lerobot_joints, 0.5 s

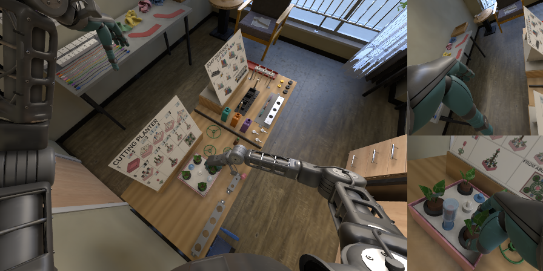R joints 31 46 -74 100 71 -39 -19, 350 -86 86, -25 7 -97, 43 90 -4, 25, tips 15 24 124, 24 64 126, 6 65 126, -11 43 56. L joints 79 26 -43 77 50 -94 22, 680 185 600, 0 0 -100, -98 18 0, 96, tips 15 12 123, 21 -106 124, 4 -106 125, -13 -107 122. Torso joints 553. Base. Head -10 66. Camera 219 -10 894, 40 -7 -91, -17 -99 0
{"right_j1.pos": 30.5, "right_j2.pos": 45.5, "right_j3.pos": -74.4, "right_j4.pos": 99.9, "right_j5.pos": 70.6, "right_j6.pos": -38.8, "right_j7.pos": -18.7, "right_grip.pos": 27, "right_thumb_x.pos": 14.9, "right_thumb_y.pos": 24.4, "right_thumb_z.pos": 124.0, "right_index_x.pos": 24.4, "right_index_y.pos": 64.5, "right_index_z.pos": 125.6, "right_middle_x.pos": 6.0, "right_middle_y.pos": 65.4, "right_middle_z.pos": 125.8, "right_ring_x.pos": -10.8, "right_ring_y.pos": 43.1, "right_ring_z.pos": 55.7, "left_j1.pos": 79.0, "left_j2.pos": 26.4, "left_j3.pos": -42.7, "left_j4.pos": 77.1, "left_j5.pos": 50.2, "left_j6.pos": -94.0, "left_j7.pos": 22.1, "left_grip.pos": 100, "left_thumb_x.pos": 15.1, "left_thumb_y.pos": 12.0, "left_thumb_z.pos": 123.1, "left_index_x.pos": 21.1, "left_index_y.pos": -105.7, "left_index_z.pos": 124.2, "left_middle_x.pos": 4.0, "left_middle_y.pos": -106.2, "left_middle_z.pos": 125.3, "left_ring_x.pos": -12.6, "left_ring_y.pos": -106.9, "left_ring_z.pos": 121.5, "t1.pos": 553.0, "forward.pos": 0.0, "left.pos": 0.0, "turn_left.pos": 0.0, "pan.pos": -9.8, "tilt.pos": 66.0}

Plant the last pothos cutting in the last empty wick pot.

{"right_j1.pos": 30.4, "right_j2.pos": 45.3, "right_j3.pos": -74.5, "right_j4.pos": 99.4, "right_j5.pos": 70.6, "right_j6.pos": -38.6, "right_j7.pos": -18.9, "right_grip.pos": 11, "right_thumb_x.pos": 16.9, "right_thumb_y.pos": 42.2, "right_thumb_z.pos": 120.0, "right_index_x.pos": 23.0, "right_index_y.pos": 55.8, "right_index_z.pos": 123.3, "right_middle_x.pos": 5.7, "right_middle_y.pos": 55.6, "right_middle_z.pos": 121.9, "right_ring_x.pos": -10.8, "right_ring_y.pos": 43.1, "right_ring_z.pos": 55.6, "left_j1.pos": 79.0, "left_j2.pos": 26.4, "left_j3.pos": -42.7, "left_j4.pos": 77.1, "left_j5.pos": 50.2, "left_j6.pos": -94.0, "left_j7.pos": 22.1, "left_grip.pos": 100, "left_thumb_x.pos": 15.0, "left_thumb_y.pos": 12.0, "left_thumb_z.pos": 123.1, "left_index_x.pos": 21.1, "left_index_y.pos": -105.7, "left_index_z.pos": 124.2, "left_middle_x.pos": 4.0, "left_middle_y.pos": -106.2, "left_middle_z.pos": 125.3, "left_ring_x.pos": -12.6, "left_ring_y.pos": -106.9, "left_ring_z.pos": 121.5, "t1.pos": 553.0, "forward.pos": -0.1, "left.pos": 0.0, "turn_left.pos": 0.0, "pan.pos": -9.6, "tilt.pos": 65.9}
